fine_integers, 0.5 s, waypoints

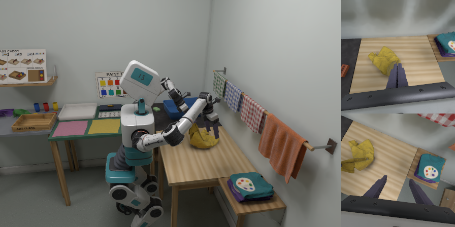R 483 -252 295, 30 8 -95, 26 -97 0, 80. L 444 16 241, 59 -8 -80, 3 -99 12, 3. Base. Camera -12 -1416 1024, 17 88 -44, 98 -18 2
48327,-25244,29494,-30354,-3967,-4799,8000,44401,1566,24138,28861,941,9357,259,0,0,0

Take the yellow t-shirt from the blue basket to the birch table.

48330,-25252,29488,-30335,-3946,-4813,8001,34514,-8014,10006,28660,929,5041,569,-10,1,0
